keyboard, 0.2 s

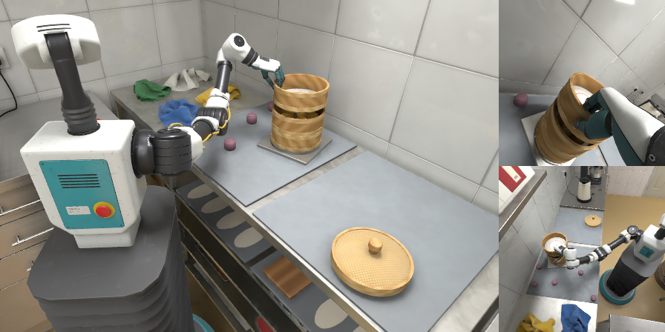R 108 506 1262, 30 95 2, 95 -30 -3, 0, tips 16 40 124, 21 58 126, 3 52 124, -13 50 122, -29 53 110. Base. Camera 759, 1 58 82, 100 -1 0

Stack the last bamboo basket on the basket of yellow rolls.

> f1 x1
